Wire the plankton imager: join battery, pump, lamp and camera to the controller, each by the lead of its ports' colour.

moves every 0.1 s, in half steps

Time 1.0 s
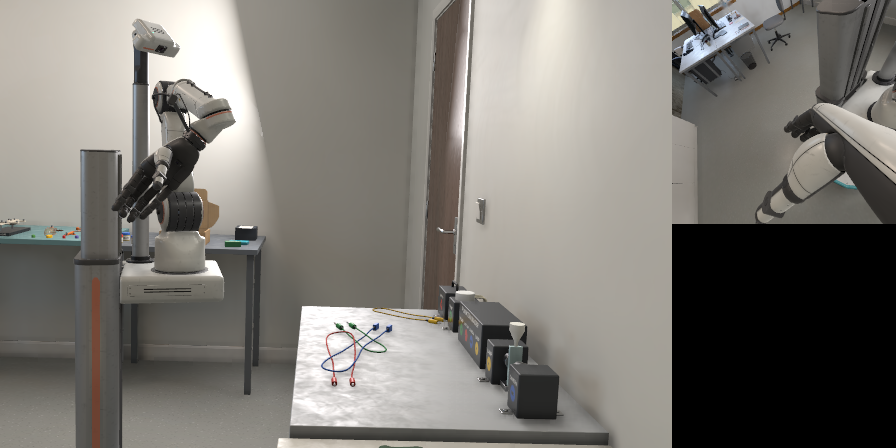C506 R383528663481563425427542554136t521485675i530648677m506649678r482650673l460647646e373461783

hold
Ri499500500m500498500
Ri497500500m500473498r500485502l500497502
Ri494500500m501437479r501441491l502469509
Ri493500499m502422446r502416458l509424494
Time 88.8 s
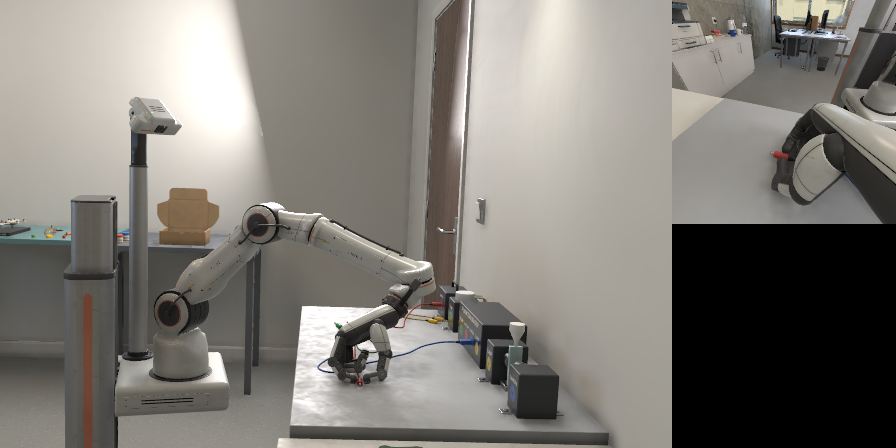C506 R520624615503586449400503499000t525551654i526583657m509561605r486557594l470555585e458545687

hold
R500500500t500503500i501495500
Rt500499500i500499500
R500502500499500502500t500503498i500496498m500500498r500500498l501500498
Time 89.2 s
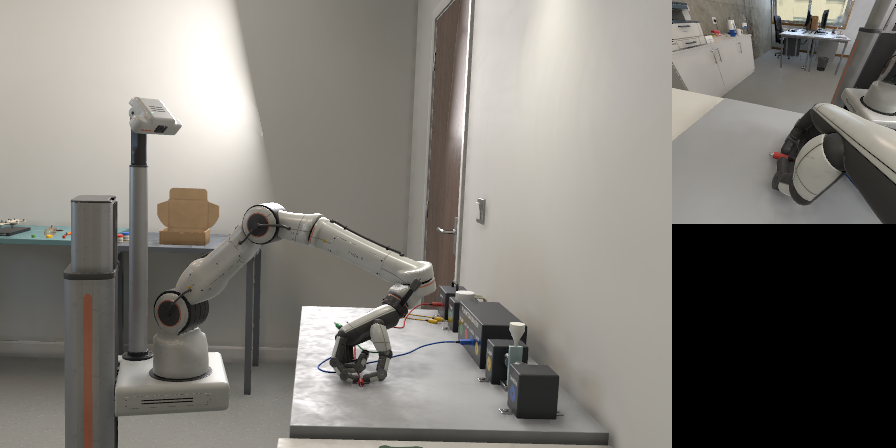C506 R520624615503586449400503499000t525551655i526580657m509561605r486557594l470555585e458545686

R500502500501500503500t501507496i501493496m500500495r500500496l501500496
R500502500501500503500t501510495i502491495r500500496
Rt501509496m500500495r500500496l501501496
R497502501499500502500m500500495r500500496l501501496
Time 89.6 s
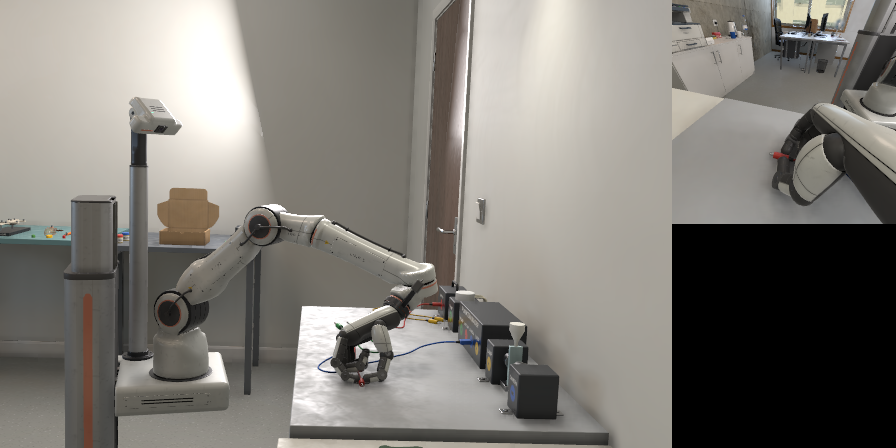C506 R520624615501586449400501499000t525553653i527579655m509561599r486557589l470556580e459546686

Rt501509497r500501496
Rm500500496r500501496l500501497
Rm500500496r500501496l500501497
hold
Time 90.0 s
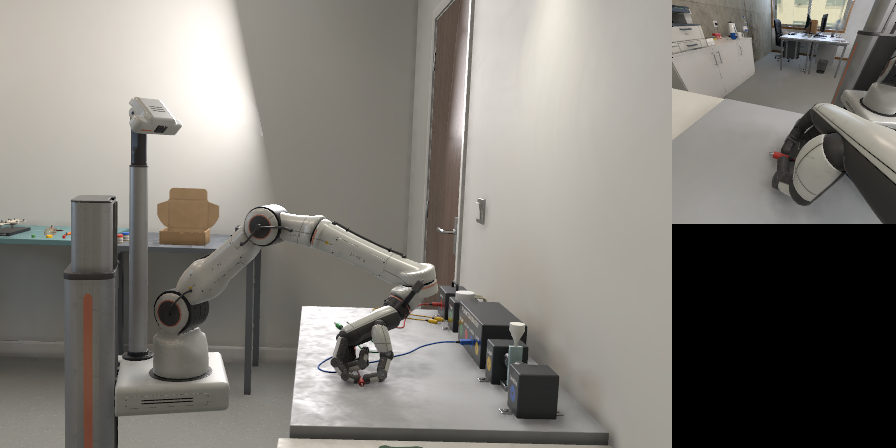C506 R520624615501586449400501499000t525553653i527579655m509562594r486558584l470557576e459546686

Rm500501496r500501496l500501497
R497492501
R497478501
R503458509500494500500t501507497i501493497m500502498r499502498l500501498
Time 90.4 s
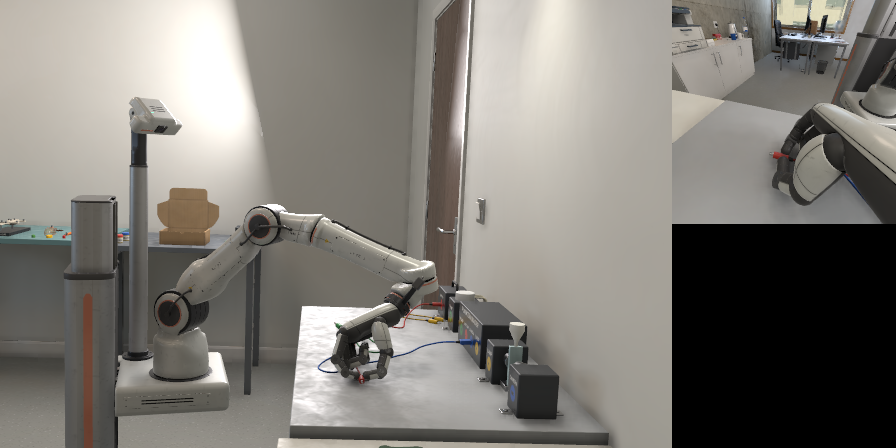C506 R520621615501586449400501499000t525553654i526579656m509563590r486559581l469558573e459546686

R510442521500486500500t500504499i500496499
R520446538501478498500t500503499i500497499
R528462551501470498500t500504498i500496498r500502499
R533480559501464498500t501505497i501495497
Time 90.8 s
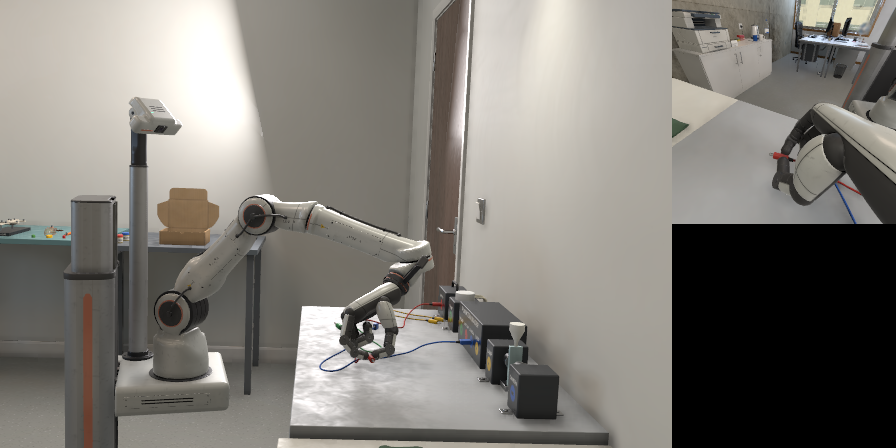C506 R526612624511587451402501480000t524553654i526579656m509564589r486561579l469559572e454540692

R533490561501462498500t501504498i501496498
R533494559501462498500t501505498i501495498
R531496558503464499500t501507497i501494497
R531494558503464499500t501508497i501493497
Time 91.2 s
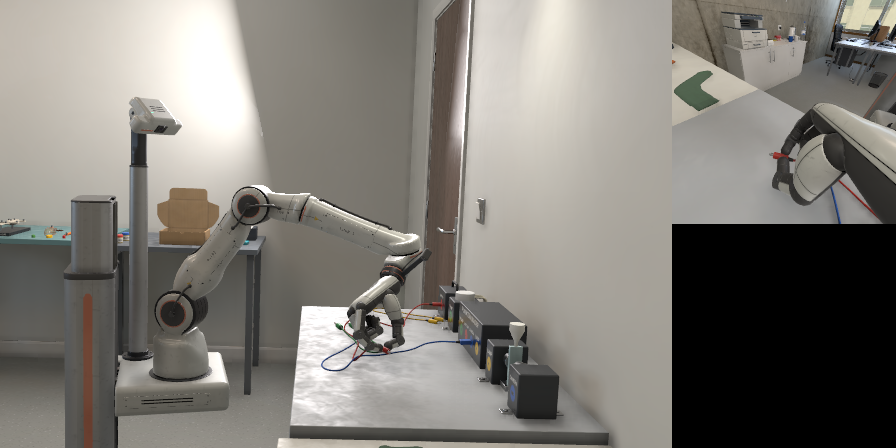C506 R535611637524587457411502454000t525553654i526579656m509564589r486561579l469559572e448534699

R533494559503462499500t501509496i501492496
R534494560504462498500i502491496
R534496557504464498500
R532496556503464499500t502510495i502490495
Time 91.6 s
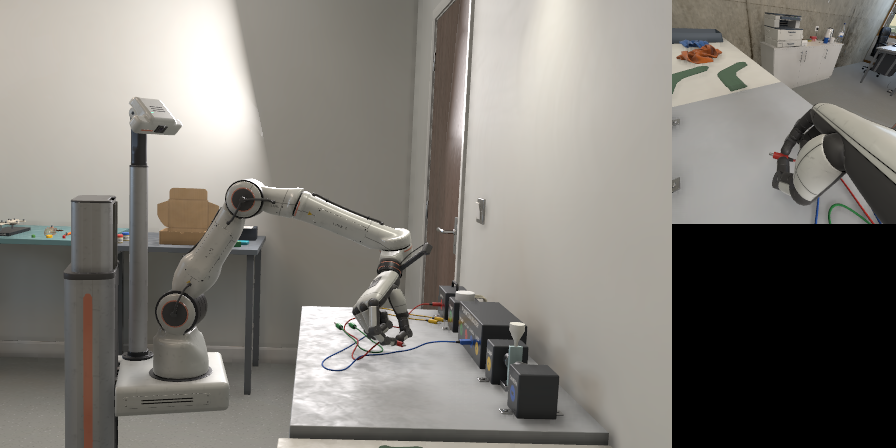C506 R543611651535588467428503431000t525553654i527579656m509564589r486561579l469559572e443530704

R534494557503462499500t501509496i501492496
R534494557504462498500t501510495i501491495
R532494556504462498500
R532496556503462499500
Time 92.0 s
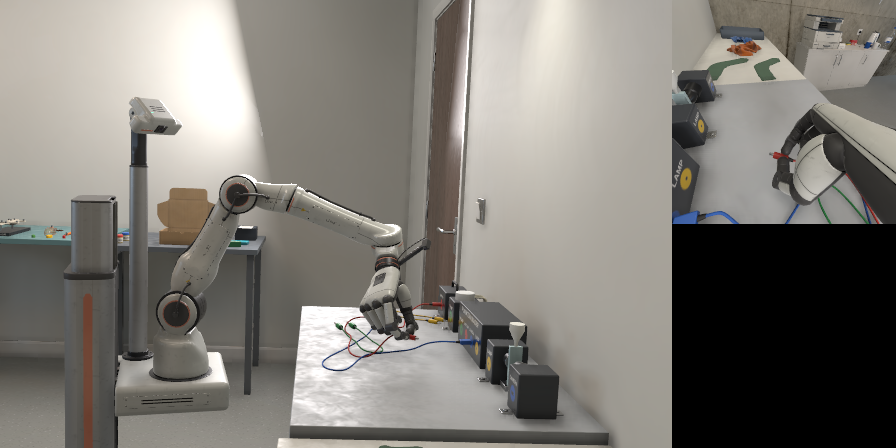C506 R551610664543588480450504413000t525553654i526579656m509564589r486561579l469559572e438528708

R535494555503464499500
R535496555503464499500
R535496555503462499500
R536496556503462499500
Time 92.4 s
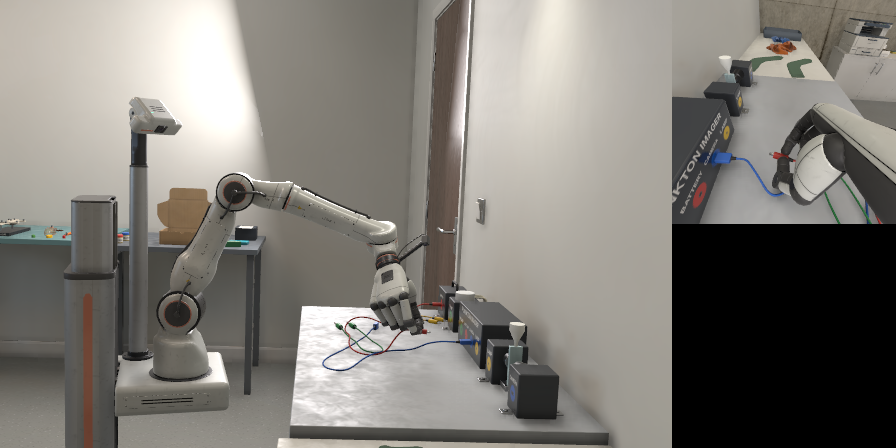C506 R560610677546588493476505403000t525553654i526579656m509564589r486561579l469559572e435526710

R540500554503462499500
R551508549503466499500
R557516541503474499500
R551520525503484499500
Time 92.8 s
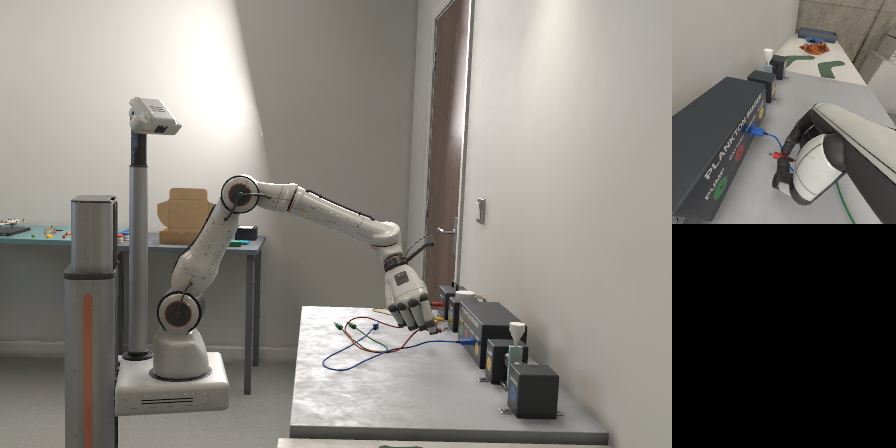C506 R571612688546589504498506400000t525553654i526579656m509564589r486561579l469559572e438528711

R538518509501492498500
R522510500
R507502497i502491496
R499498497501500498500t502509496i502492496
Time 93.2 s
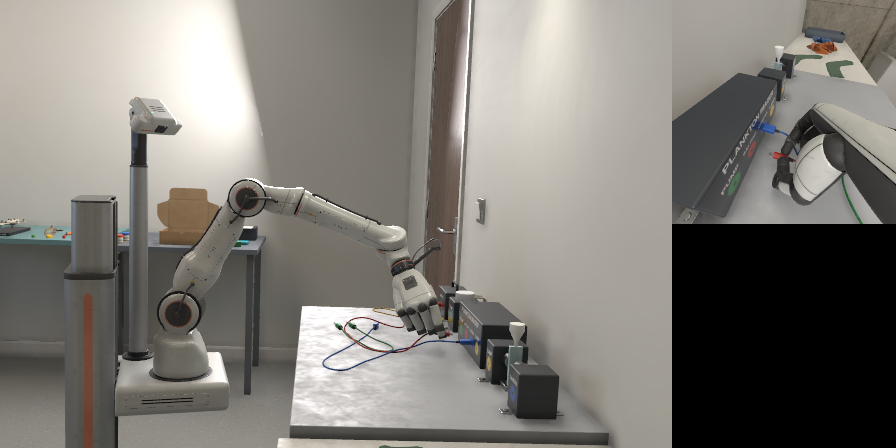C506 R575615689546589505500506400000t525553654i526579656m509564589r486561579l469559572e442530711

Rt501506498i501495498
Rt501505498i500496498
R504500501501500498500
R515500503501500496500
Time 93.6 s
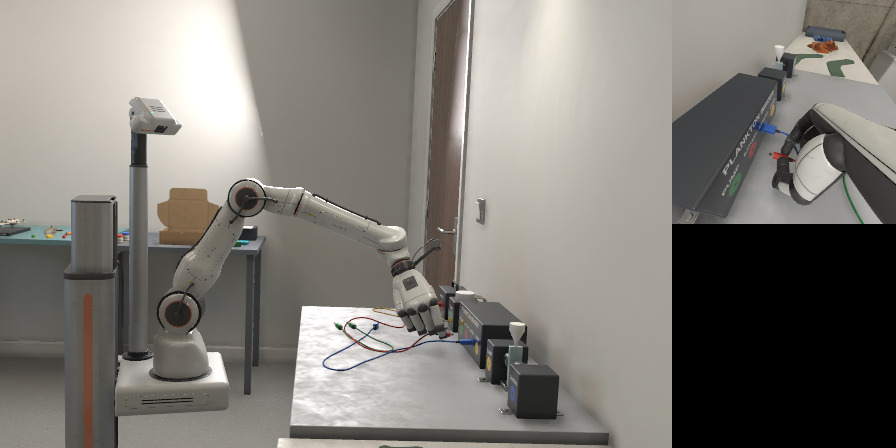C506 R576615689547588506500507400000t525553654i526579657m509564589r486561579l469559572e442530711

R524500504501500496500
R525498503501500496500
R523498501501500496500
R519498501
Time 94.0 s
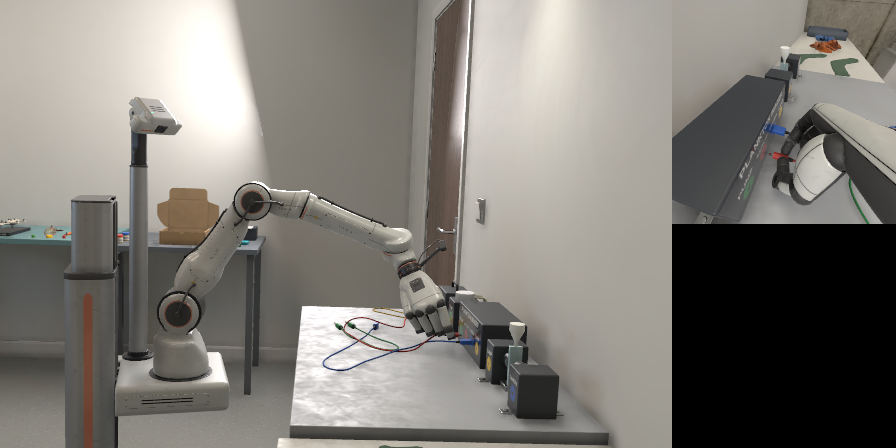C506 R582615689549587506500507400000t525553654i526579657m509564589r486561579l469559572e446532711

R516496501
R512498501
R509498501
R507498500
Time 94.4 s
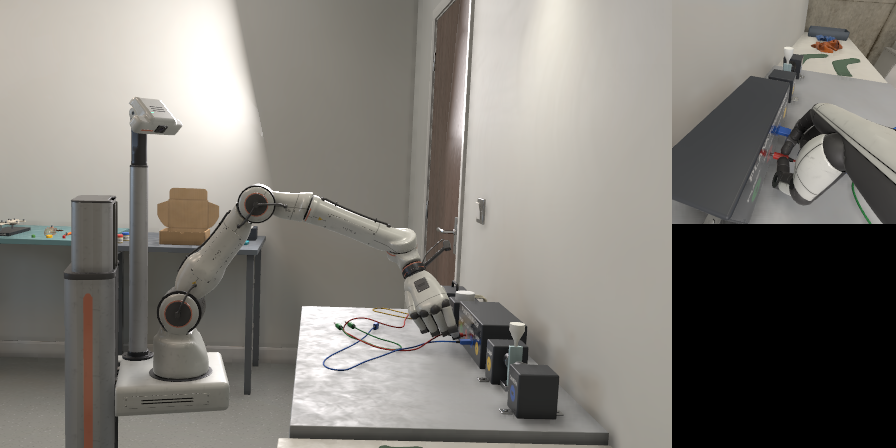C506 R585615690549587506500507400000t525553654i526579657m509564589r486561579l469559572e449534711

hold
Rt501506497i501494497
Rt502507497i501493497
Rt502508496i502492496
Rt502510495i502490495
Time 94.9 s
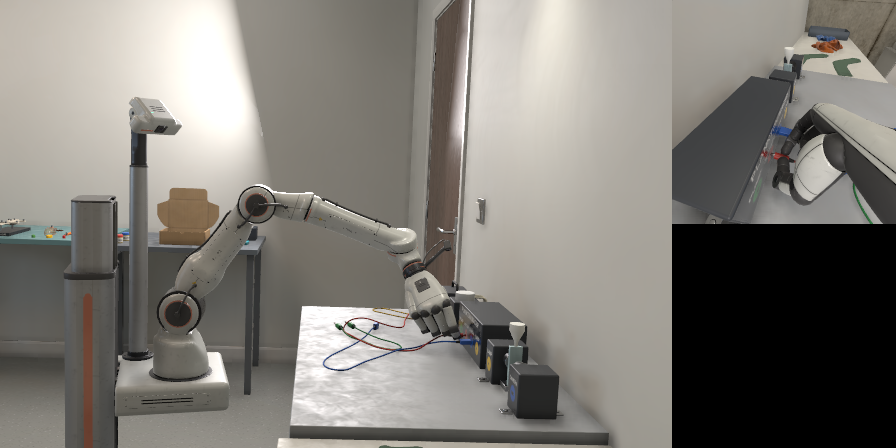C506 R585615690549587506500507400000t524553654i526579657m509564589r486561579l469559572e449534712

Rt504519490i504482490m500499502r500499502l501499502
R503496499t505530482i506472481
R503498499t506533479i507470478r499500501l501500501
R504498501t506534478i507469477m500500499r499501499
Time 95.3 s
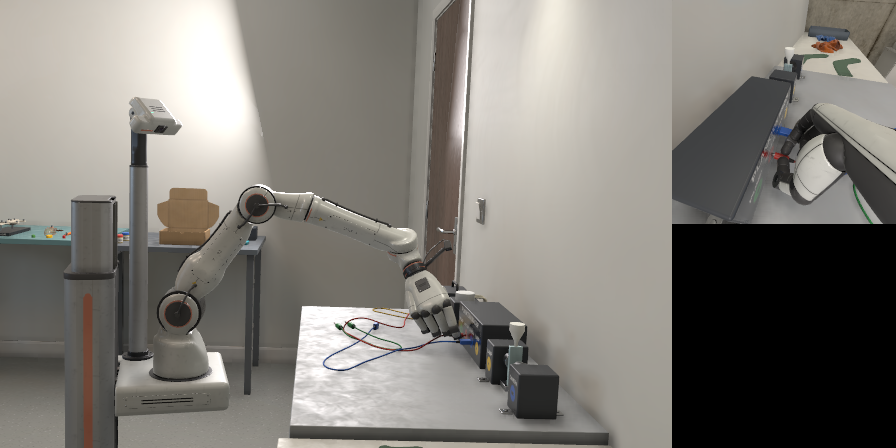C506 R585615690549587506500507400000t524554654i526579657m509563591r486560581l469558573e449534712

R507498500l500501499
R509496501
R510496500r500500499
R512496501
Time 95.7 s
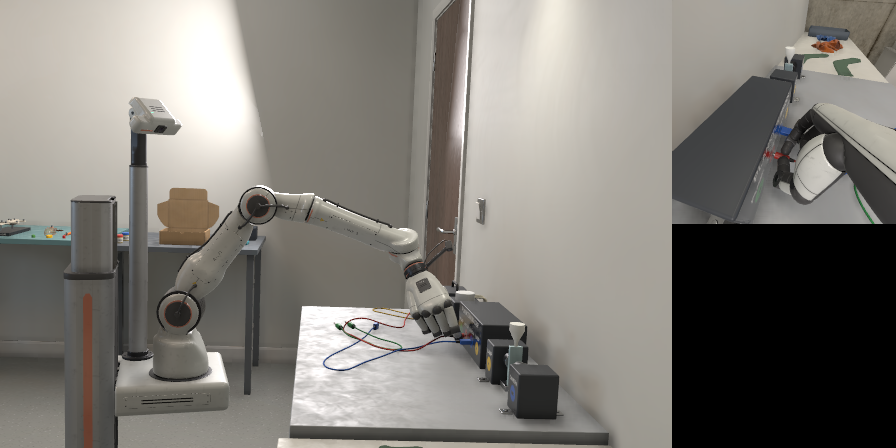C506 R586615690549587506500507400000t524554654i526579657m509563589r485561580l469559573e450535712

R512496501
R513494502
R516494501
R518494502
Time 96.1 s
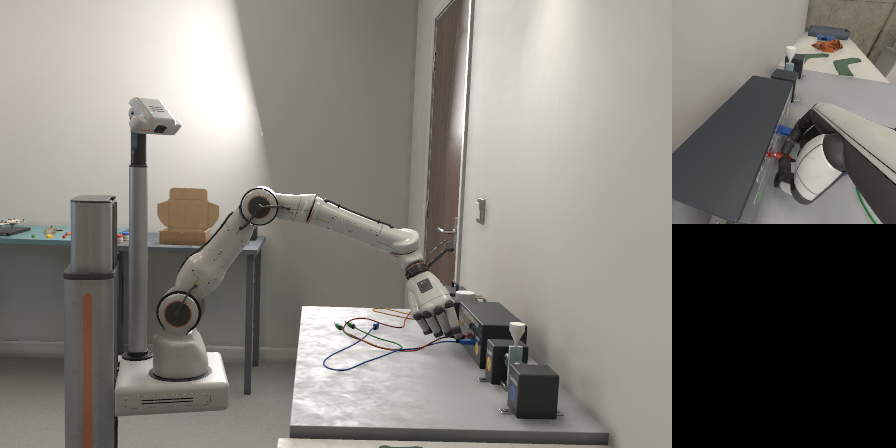C506 R587615690549587506500507400000t522555654i526580657m509563589r485561580l469559572e451536712

R518494502t508532479i508467476
R518496502
R516496501
R516496501499498497500
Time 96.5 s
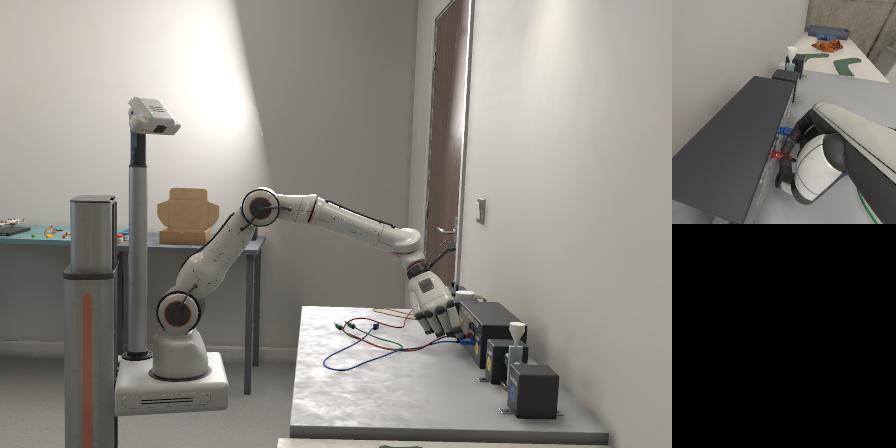C506 R588615690549587506499508400000t521555654i526580657m509563589r485561580l469559572e452536712

R513496502
R509496501
R506496502
hold
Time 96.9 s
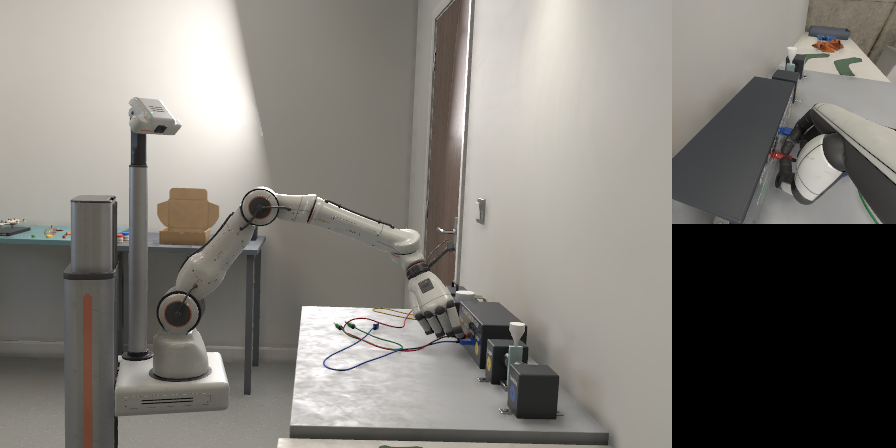C506 R588615690550586506500507400000t521555654i526580657m509563589r485561580l469559572e451536712

hold
R502498501
R498500499500500500500t507524486i506474483
R496502499t502509496i502490495
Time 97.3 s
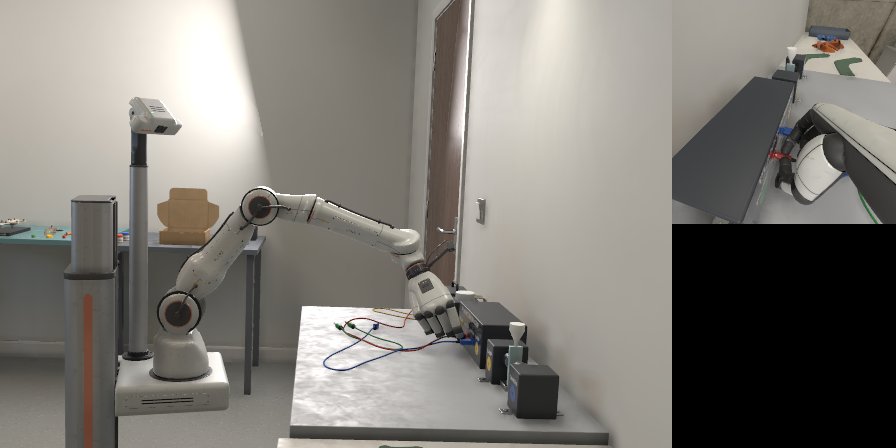C506 R587615690550586506500507400000t521555654i526579657m509563589r485561580l469559572e451536712

Rt499500500i500501500
Rt500499500
Rt499498499i499502500
Rt500497500i500502500
Rt500494500i499506500m500499502r500499502l500499502
Rt502491500i499508499m500499508r500500505l500500504
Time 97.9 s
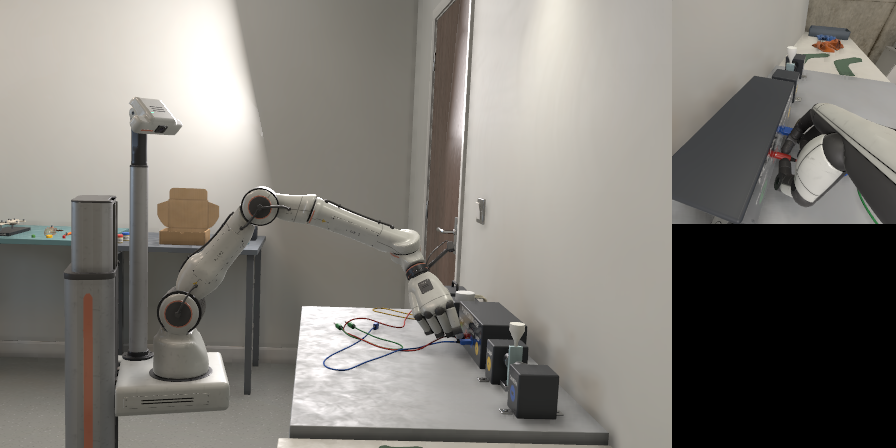C506 R587616690550586506500507400001t521551654i525583657m509563590r486561580l468559573e451536712

R498498499t502494501m500499508r500499506l500499505
Rt502498501i499506500m500500509r501495506l502497508
R498498496i499505501m500500503r500496506
R491488496t501501500m499500503r500499506l501499503
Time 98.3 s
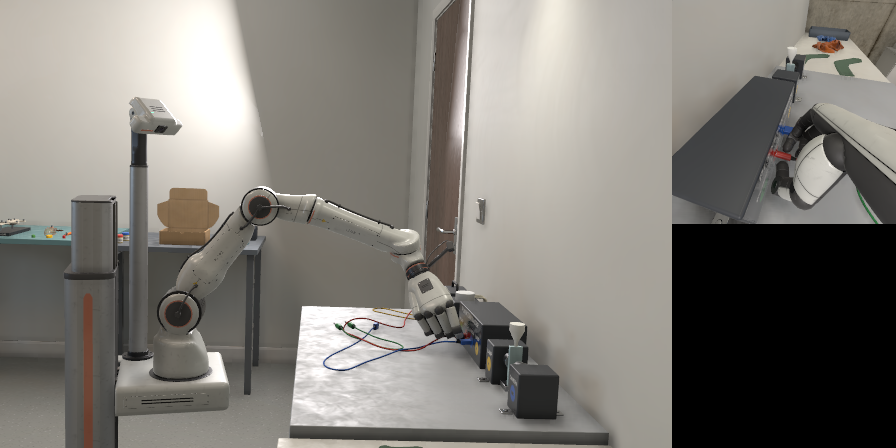C506 R587615690550586506500507400008t523546655i525587656m509562600r486556588l470556581e451536712

R479476495t501499500i499506501m499500503r500501505l500500503
R462460496r500500503
R445454499502496501500i500499500m500500503r500500502
R436460509502482501500t500499500m500500503
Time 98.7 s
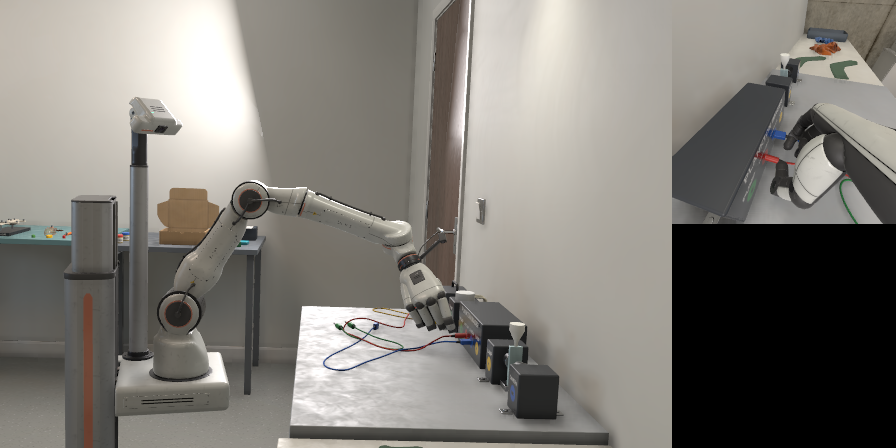C506 R580608690550586507501508400011t524545655i524593657m509562603r486557593l469556584e443530711

R435474516502470501500i500497500
R444484522504464501500i500498500m500500502
R451492525504464501500
R455496523503464502500
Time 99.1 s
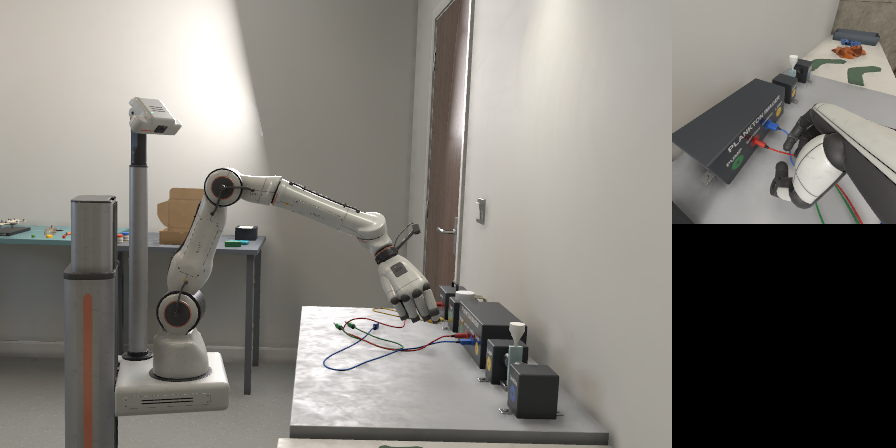C506 R568605695547586520525509404010t524544655i524590657m509561605r486557593l469556584e425523709

R455496523503462502500
R458496522505462503500
R458496522505464503500
R459496525503462502500
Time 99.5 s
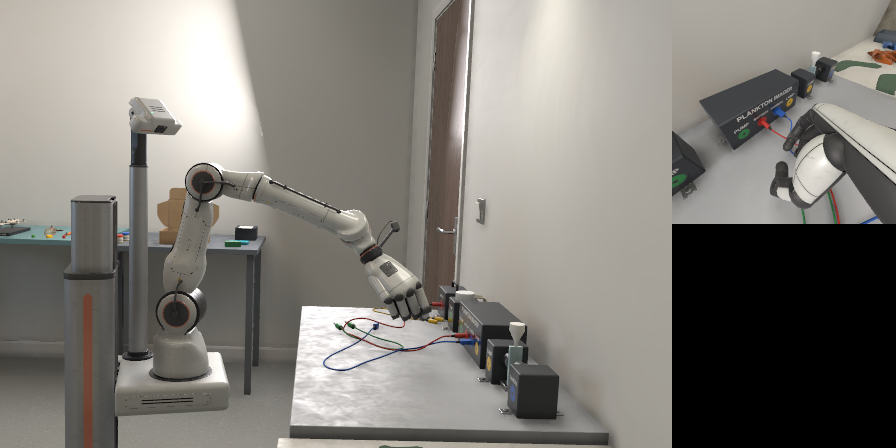C506 R558605701537586534551512415010t524544655i525590657m509561605r486557593l469556584e414520708

R459496525503462502500
R460496523503464502500
R458498522505462503500
R459498525505462503500
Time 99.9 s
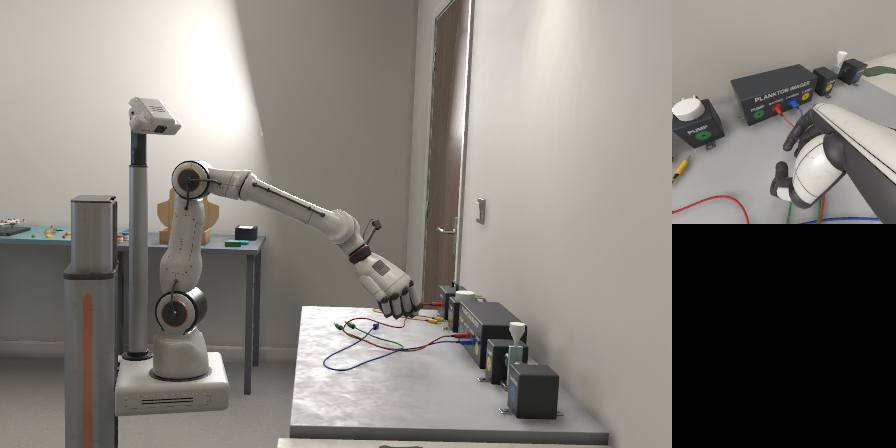C506 R548604707525586544572514432010t524544655i525590657m509561605r486557593l469556584e406519707

R459496525505462503500
R460494526503462502500
R460496526503462502500
R460496526504462505500
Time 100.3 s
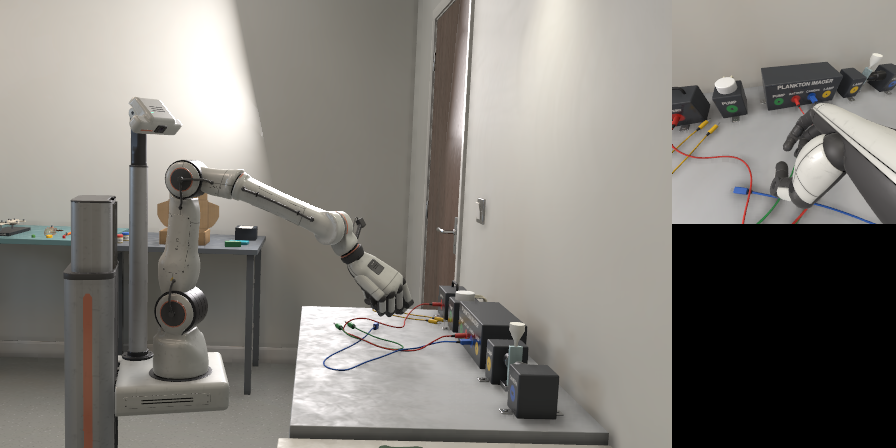C506 R539604713511586550588515455010t524544655i525590657m509561605r486557593l469556584e403519708

R459498525504462505500
R460498526504462505500
R459498528504460505500
R460496526502462504500
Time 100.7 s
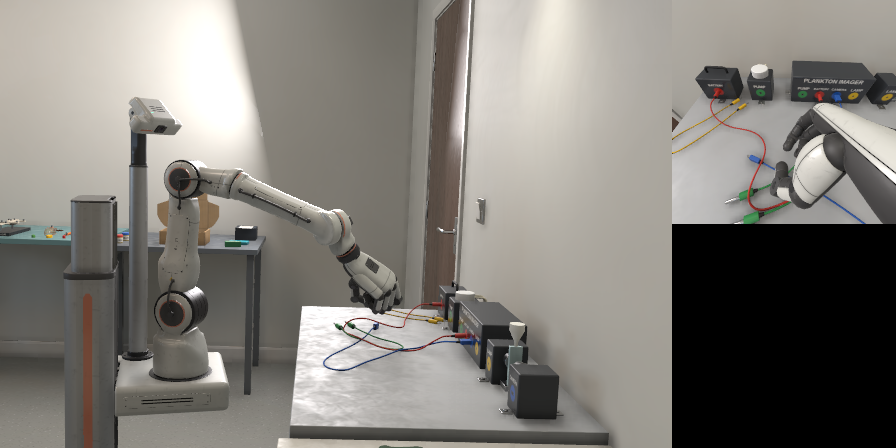C506 R529604719494586551597518481010t524544655i525590657m509561605r486557593l469556584e403519707

R460496526502462504500
R459500528501462506500
R461506529501464506500
R462518534501466506500
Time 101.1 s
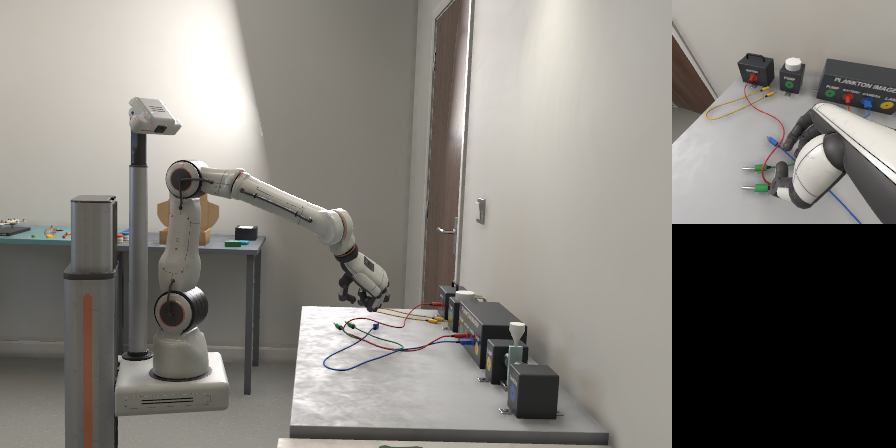C506 R520604724478586547598520508010t524544655i525590657m509561605r486557593l469556584e404519707

R466530535502470504500
R475536529502482504500
R488532518502492504500
R494518508502498501500
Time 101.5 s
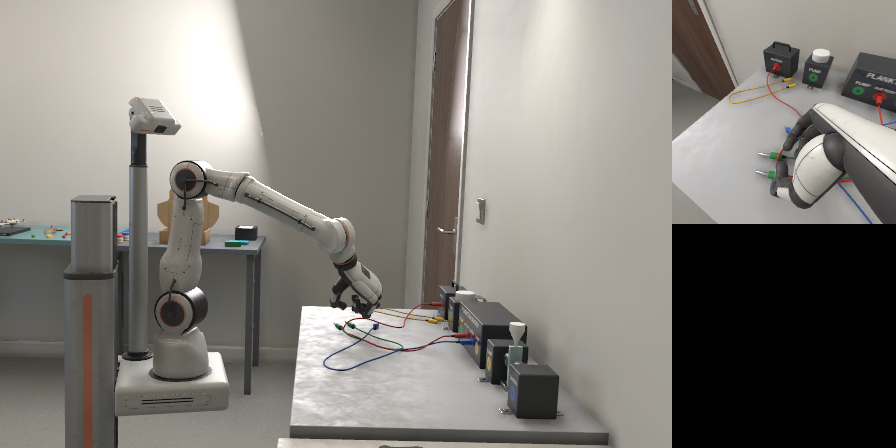C506 R514611730470585543595522522010t524544655i525590657m509561605r486557593l469556584e407519707

hold
hold
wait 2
R500500500
R500502507
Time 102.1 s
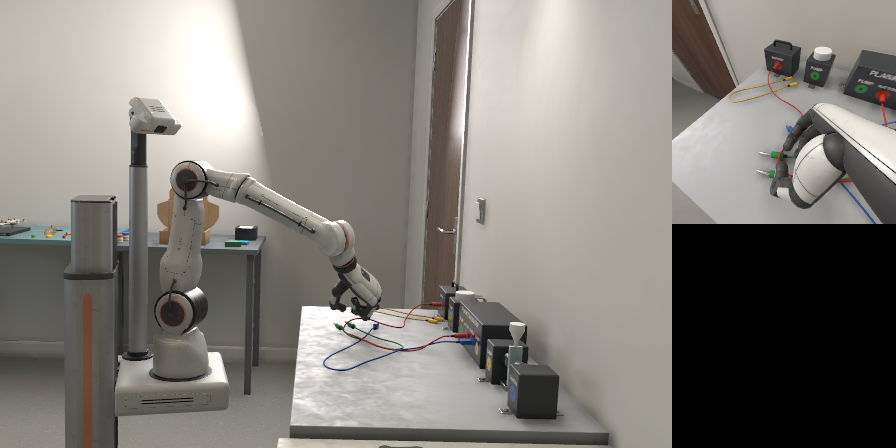C506 R514612731470585544595522522010t524544655i525590657m509561605r486557593l469556584e407519707

R499504523
R497508537
R498512542
R498520535
